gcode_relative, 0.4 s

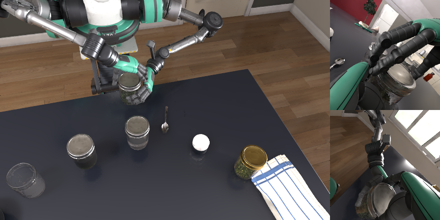R 412 35 166, 0 1 -100, -10 99 1, 96, tips 14 -9 124, 22 103 125, 4 103 126, -13 104 122, -27 98 106. L 418 22 102, 12 -94 -31, -99 -13 0, 66, tips 18 -4 124, 21 -84 125, 4 -86 125, -12 -87 122, -27 -86 109. Camera 1085 -60 887, -56 21 -80, 28 96 6

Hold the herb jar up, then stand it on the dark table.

T1 G91 G1 X-0.2 Y-1.0 Z20.7 A0.0 B0.0 C0.5 S96.0
T1 M100 (thumb) 0.8 -2.7 -1.2
T1 M100 (index) -0.9 3.2 -1.1
T1 M100 (middle) 0.0 2.4 0.1
T1 M100 (ring) -0.1 2.2 -0.2
T1 M100 (little) -1.0 5.2 -3.1
T2 G91 G1 X-0.3 Y0.1 Z-0.3 A-0.1 B0.0 C-0.5 S50.6
T2 M100 (thumb) -1.5 -0.3 0.1
